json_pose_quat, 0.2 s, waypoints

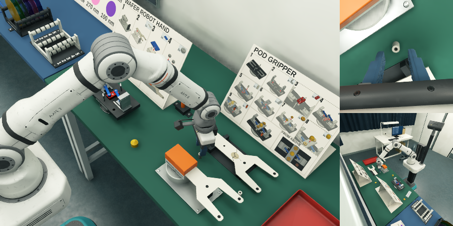R 605 -231 59, -2 1 -100, 45 89 0, 36. Base. Camera 24 -737 1142, 42 49 -76, 75 -66 0
{"arm": {"position": [0.605, -0.231, 0.059], "rotation": [0.011, -0.234, -0.972, -0.003], "gripper": 0.036}, "base": [0.000, 0.000, 0.000]}

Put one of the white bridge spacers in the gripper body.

{"arm": {"position": [0.604, -0.232, 0.030], "rotation": [0.008, -0.237, -0.971, -0.004]}}
